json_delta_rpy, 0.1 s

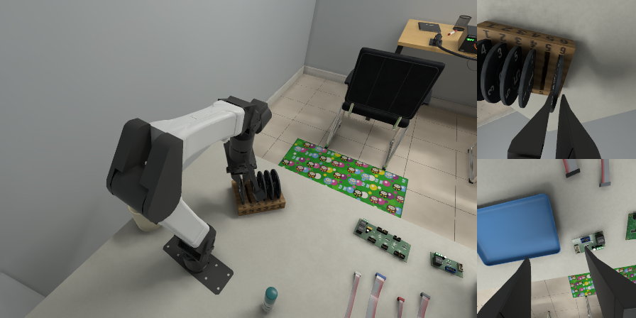R 398 -297 114, -3 0 -100, -6 100 0, 75. L 274 313 102, 18 20 -96, -75 67 0, 13. Camera -95 49 648, 57 42 -70, 60 -80 0

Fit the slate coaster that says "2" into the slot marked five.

{"left": {"position": {"x": 1.4, "y": 1.0, "z": -6.9}, "rotation": {"roll": 0.0, "pitch": 0.2, "yaw": 0.0}}}
